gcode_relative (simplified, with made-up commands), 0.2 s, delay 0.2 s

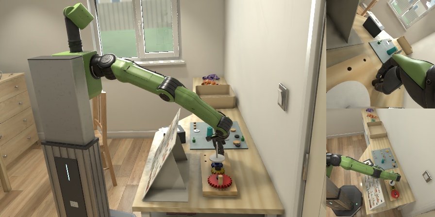R 145 -695 61, 14 -20 -97, 86 51 2, 13, tips 16 31 124, 24 58 125, 6 59 125, -10 44 56. Base. Camera -1111 -880 737, 88 34 -32, 34 -94 -6

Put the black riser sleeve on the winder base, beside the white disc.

G91 G1 X0.0 Y0.0 Z0.0 A0.0 B0.0 C0.0 S26.6
M100 (thumb) 0.0 -5.2 0.1
M100 (index) 0.1 6.5 0.0
M100 (middle) 0.0 6.4 0.2
M100 (ring) 0.0 -1.1 2.0
